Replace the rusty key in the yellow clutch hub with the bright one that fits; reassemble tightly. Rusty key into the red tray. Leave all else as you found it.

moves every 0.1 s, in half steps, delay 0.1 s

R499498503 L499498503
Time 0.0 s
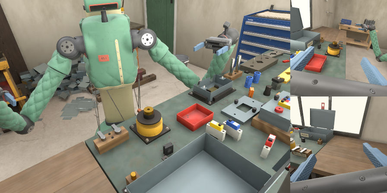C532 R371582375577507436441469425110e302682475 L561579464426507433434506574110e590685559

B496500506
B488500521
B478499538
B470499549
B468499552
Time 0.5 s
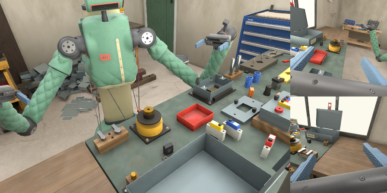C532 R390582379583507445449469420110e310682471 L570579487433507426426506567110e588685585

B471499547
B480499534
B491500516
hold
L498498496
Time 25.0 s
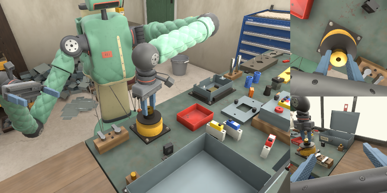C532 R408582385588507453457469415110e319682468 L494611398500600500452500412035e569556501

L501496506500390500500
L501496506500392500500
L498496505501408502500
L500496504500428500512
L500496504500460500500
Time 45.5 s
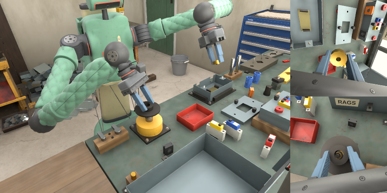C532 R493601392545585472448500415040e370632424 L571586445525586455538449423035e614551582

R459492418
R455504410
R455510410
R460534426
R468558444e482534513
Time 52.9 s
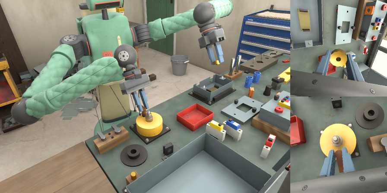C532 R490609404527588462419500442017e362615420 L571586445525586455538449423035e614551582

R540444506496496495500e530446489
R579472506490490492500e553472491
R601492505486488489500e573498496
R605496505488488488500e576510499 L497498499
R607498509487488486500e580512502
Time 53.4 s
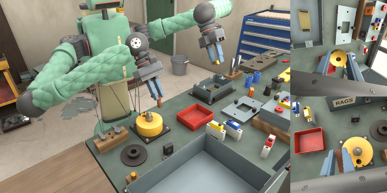C532 R511602406537583457424500435017e376606419 L571586445525586455538449423035e614551582

R605496510485486487500e579514504
R605496510485486487500e575512506
R603502511486488489500
R587522509489490490500
R564542506491492491500
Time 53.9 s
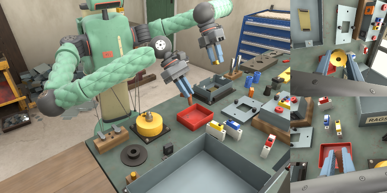C532 R539603408550573453432500427017e395608420 L571586445525586455538449423035e614552582

R531544501
R507532501
R496514502
hold
hold
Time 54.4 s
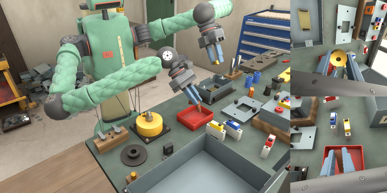C532 R544611408552571453433500426017e397613421 L570586445525586455538449423035e614551582

hold
R508496494
R521496484
R544498471
R562498457
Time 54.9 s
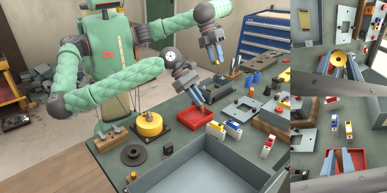C532 R549611405552571453433500426017e402612422 L571586445525586455538449423035e614551582

R574500449
R575504447
R546526466
R517546488497500499500
R500550496
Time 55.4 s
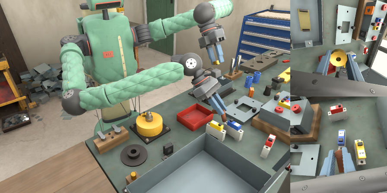C532 R564617395552571452433500426017e414613425 L570586445525586455538449423035e614551581

R498532496
R498510501
hold
hold
hold
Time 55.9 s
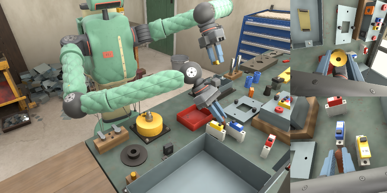C532 R565622394552571452433499426017e414615425 L571586445525586455538449423035e614551582

R497500499500500500510
R497500499500500500509
hold
hold
hold
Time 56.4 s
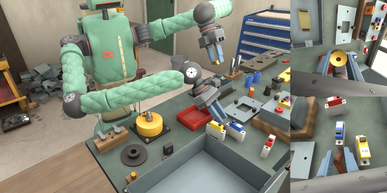C532 R565623394552571452433499426026e414615425 L571586445525586455538449423035e614551582

R498486501
R495472502
R480454505
R460442505500500500510
R434444505
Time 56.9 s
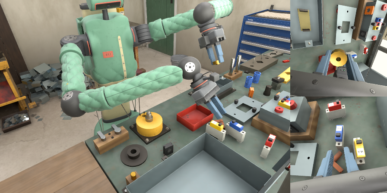C532 R561614394552571452433499426026e411612424 L571586445525586455538449423035e614551581

R414454504503502501500
R403472498503504503500
R396486494503504503500
R397498491506504504500
R397502489506506504500
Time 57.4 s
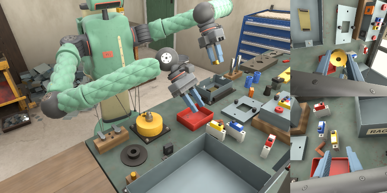C532 R535608393549573453431500428036e390611420 L571586445525586455538449423035e614551582

R397502489504506505500
R394504488504506505500
R396502488507506506500
R397502489507506506500
R397502489504506505500
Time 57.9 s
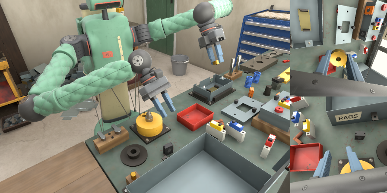C532 R507609390543577454427500432036e366613420 L571586445525586455538449423035e614552582

R398502489504506505500e421498509
R397502489506506504500
R394502488506506504500
R397504489505506506500
R398502489505504506500
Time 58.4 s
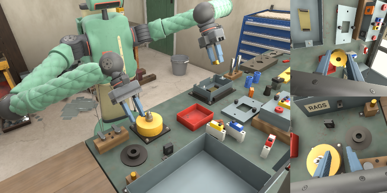C532 R479611386537581455423500436036e342612423 L570586445525586455538449423035e614552582

R397502489504504505500
R399502490506506504500
R406502490504506505500
R417502491503504503500
R440500494503504503500
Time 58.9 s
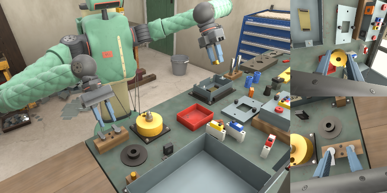C532 R453612383533584457420500440036e321611431 L570586445525586455538449423035e614552582

R463498497
R484498498
R496498502
hold
R499496503
hold
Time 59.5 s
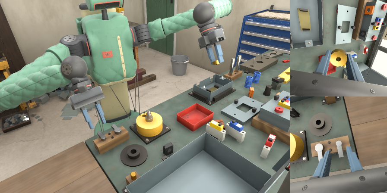C532 R448612382531585457420499441036e317611432 L570586445525586455538449423035e614552582

hold
R499510503
R499524503500502500500
R496538502
R495546502
R495542502
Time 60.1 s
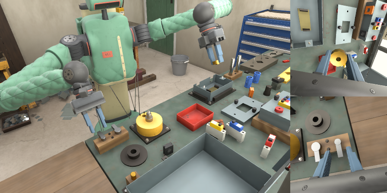C532 R448620382531585457419499441036e315614434 L570586445525586455538449423035e614552582

R496530502500502500500e499512503
R496514502
R499502503
hold
R499496503500500500464
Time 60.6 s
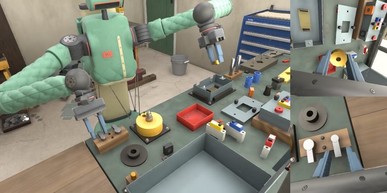C532 R448625383530585457419499442036e314616435 L570586445525586455538449423035e614552582

hold
hold
hold
hold
hold
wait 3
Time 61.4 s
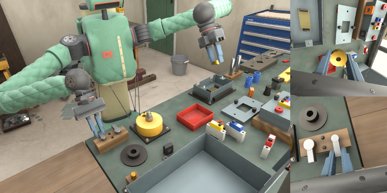C532 R448625383530585457419499442013e314615435 L570586445525586455538449423035e614552582

hold
R498486501
R500472500
R501456502
R501446502
R505434506
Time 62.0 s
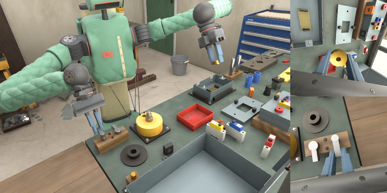C532 R448617383530585457419499442013e316612433 L570586445525586455538449423035e614552582

R516432517
R544454535
R570478554
R581494564
R581496564e577500472
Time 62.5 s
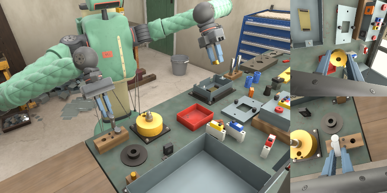C532 R462607393530585457418499442013e330609427 L571586445525586455538449423035e614552582

R582496566499498498500
R581496564
R575502559
R562506551
R536514532
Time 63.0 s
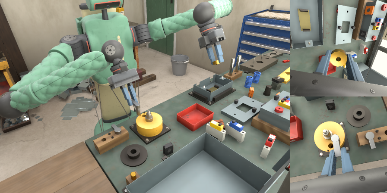C532 R483608409531585457419499442013e350609421 L571586445525586455538449423035e614552582

R512518512
R499512503
hold
hold
hold
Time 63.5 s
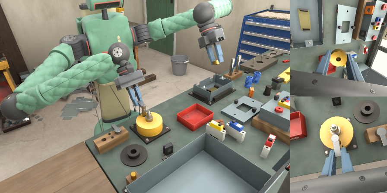C532 R485612411531585457419500441013e352611421 L570586445525586455538449423035e614551582

R496502502
R496510502
R496512500
R496510500
hold
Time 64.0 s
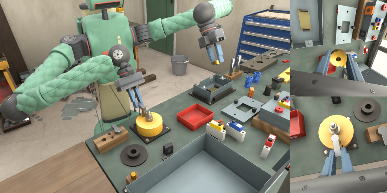C532 R484614411531585457419500441013e351613422 L571586445525586455538449423035e614551582

hold
hold
R498504501
R498512501
R496520502
R496524502
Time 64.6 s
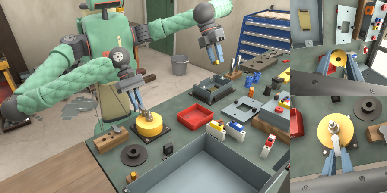C532 R484617411531585457419500441013e350614422 L571586445525586455538449423035e614551582

R499522503
R499516503
R498506501
R496500502
hold
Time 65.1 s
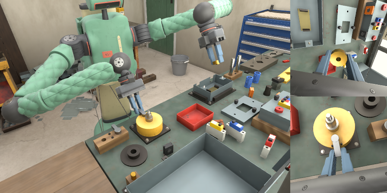C532 R485622411531584456419500441013e349617423 L571586445525586455538449423035e614551582

hold
R498500501503500501521
hold
hold
hold
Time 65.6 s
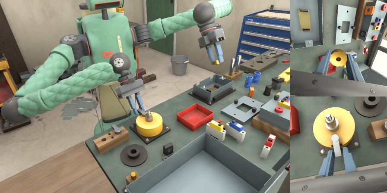C532 R485622411531585457419500441034e349617423 L571586445525586455538449423035e614552582

hold
hold
R496488502
R496476502
R497454499
R499428492500498500500
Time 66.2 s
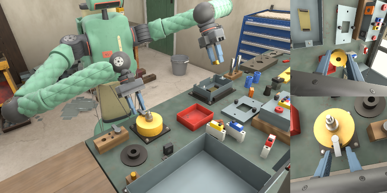C532 R484619411531585457419500441034e350614422 L571586445525586455538449423035e614552582

R497426469500490500532
R493446435498478501500
R488474409499472498500
R487490398499470498500
R488502396499468498500
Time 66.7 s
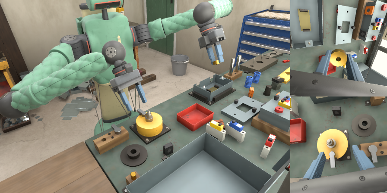C532 R483606395538585463430500429066e347609422 L571586445525586455538449423035e614551582

R490508399499470498500
R489520406499478498500
R488534415499486498500
R491536436497492499500
R494528461
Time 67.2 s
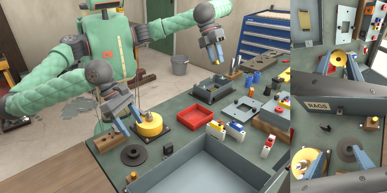C532 R481612369545585472447500415066e346613423 L571586445525586455538449423035e614552582

R496514482
R498504495500500500500
hold
hold
R498506501
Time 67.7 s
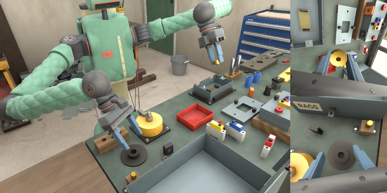C532 R481615365545585472448500415066e346614423 L571586445525586455538449423035e614552582

R498516501
R496530502e501514502
R496540502
R496544502
R496542502
